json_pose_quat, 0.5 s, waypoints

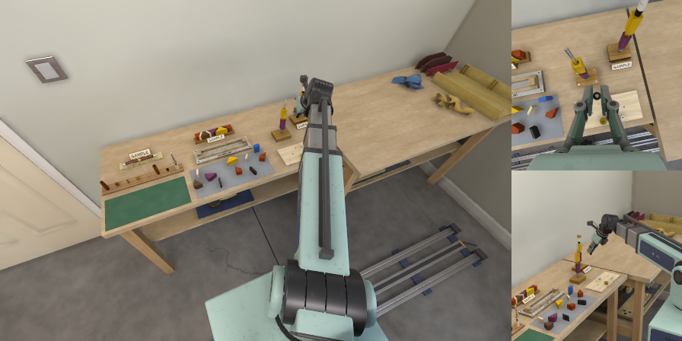R 693 -338 197, 56 -10 -83, -16 -99 1, 13. Camera 24 141 838, 56 -23 -80, -39 -92 0
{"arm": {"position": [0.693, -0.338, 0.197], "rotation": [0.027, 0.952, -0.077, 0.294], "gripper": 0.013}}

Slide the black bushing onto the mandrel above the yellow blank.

{"arm": {"position": [0.760, -0.311, 0.265], "rotation": [0.011, 0.955, -0.030, 0.296], "gripper": 0.007}}
